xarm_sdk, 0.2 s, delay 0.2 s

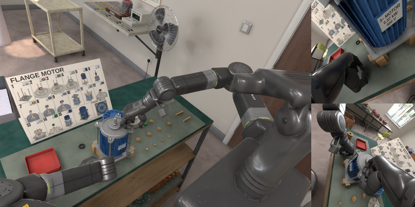R 435 -50 1046, -1 -1 -100, 52 86 -1, 0, tips 18 35 106, 19 56 108, 6 44 65, -10 42 58, -22 41 53. L 426 123 872, 0 0 -100, -100 0 0, 0, tips 18 -35 106, 19 -55 108, 7 -44 66, -10 -42 59, -22 -40 53. Base. Camera -4 337 1664, 52 -59 -62, -64 -75 17
right.set_servo_cartesian([434.7, -49.5, 1046.2, -179.5, 0.0, 148.9])
right.set_gripper_position(0)
right.move_thumb(17.5, 34.9, 105.9)
right.move_index(19.0, 55.6, 107.5)
right.move_middle(6.4, 43.9, 65.3)
right.move_ring(-10.2, 41.8, 58.0)
right.move_little(-22.0, 40.7, 52.7)
left.set_servo_cartesian([426.1, 123.0, 871.6, 179.9, -0.1, -90.0])
left.set_gripper_position(0)
left.move_thumb(18.0, -34.7, 106.0)
left.move_index(18.7, -55.2, 107.7)
left.move_middle(6.8, -44.3, 66.1)
left.move_ring(-10.4, -41.8, 58.6)
left.move_little(-21.8, -40.4, 53.2)
base.move(0.0, 0.0, 0.0)

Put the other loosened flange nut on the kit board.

right.set_servo_cartesian([434.7, -47.6, 1044.6, -179.8, -0.3, 189.6])
right.move_thumb(18.1, 38.1, 105.5)
right.move_index(19.6, 51.7, 105.8)
right.move_middle(6.4, 43.8, 65.4)
right.move_ring(-10.3, 41.7, 58.0)
right.move_little(-21.7, 40.7, 52.7)
left.set_servo_cartesian([426.2, 122.9, 871.5, 179.9, -0.1, -90.0])
left.move_thumb(18.1, -37.5, 104.3)
left.move_index(19.7, -52.3, 105.6)
left.move_middle(6.7, -44.3, 66.0)
left.move_ring(-10.5, -41.9, 58.4)
left.move_little(-21.5, -40.4, 53.1)
base.move(-0.1, -0.1, 0.0)
